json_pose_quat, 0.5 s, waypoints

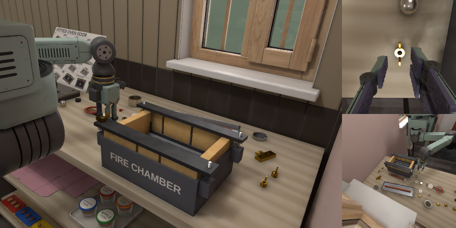R 573 187 67, -1 0 -100, 0 -100 0, 32. Base. Camera 57 -407 463, 76 51 -41, 57 -82 6
{"arm": {"position": [0.573, 0.187, 0.067], "rotation": [0.002, -1.000, 0.002, 0.003], "gripper": 0.032}, "base": [0.000, 0.000, 0.000]}

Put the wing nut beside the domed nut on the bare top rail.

{"arm": {"position": [0.573, 0.187, 0.023], "rotation": [0.002, -1.000, -0.011, 0.002]}}
